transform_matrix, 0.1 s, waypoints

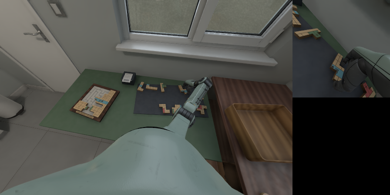R 750 -296 36, 0 0 -100, 96 28 0, 41, tips 19 15 149, 20 97 150, 8 53 89, -13 48 79. Base. Camera 102 9 781, 57 7 -82, 13 -99 0
matrix: -0.279 0.960 0.001 0.750 0.960 0.279 0.000 -0.296 0.000 0.001 -1.000 0.036; gripper: 0.041; thumb: 0.019 0.015 0.149; index: 0.020 0.097 0.150; middle: 0.008 0.053 0.089; ring: -0.013 0.048 0.079
base: 0.000 0.000 0.000

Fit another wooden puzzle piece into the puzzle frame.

matrix: -0.277 0.961 0.003 0.750 0.961 0.277 -0.003 -0.296 -0.004 0.002 -1.000 0.030; index: 0.020 0.098 0.150; middle: 0.008 0.052 0.089
